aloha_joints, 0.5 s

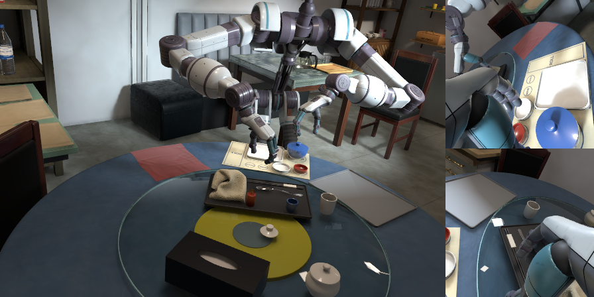R joints 81 67 -72 105 84 -49 1, 672 -302 136, -14 10 -99, 82 57 -6, 62, tips 21 17 154, 29 100 155, 6 99 155. L joints 70 42 -70 135 45 -65 9, 468 -41 152, 17 -2 -99, -27 96 -6, 80, tips 21 -9 153, 30 -108 155, 6 -110 155. Torso joints 483. Base. Camera 1977 -734 794, -88 19 -43, 16 98 9
[1.220, 0.736, -1.226, 2.362, 0.791, -1.127, 0.151, 0.67, 0.021, -0.009, 0.153, 0.030, -0.108, 0.155, 0.006, -0.110, 0.155, 1.411, 1.173, -1.249, 1.830, 1.472, -0.847, 0.023, 0.52, 0.021, 0.017, 0.154, 0.029, 0.100, 0.155, 0.006, 0.099, 0.155, 0.483, 0.000, 0.000, 0.000]

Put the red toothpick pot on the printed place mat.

[1.211, 0.799, -1.116, 2.265, 0.776, -1.145, 0.348, 0.68, 0.021, -0.008, 0.153, 0.030, -0.109, 0.155, 0.006, -0.109, 0.155, 1.448, 1.093, -1.240, 1.735, 1.145, -0.895, 0.456, 0.44, 0.021, 0.020, 0.154, 0.029, 0.096, 0.155, 0.006, 0.096, 0.155, 0.484, 0.000, 0.000, 0.000]
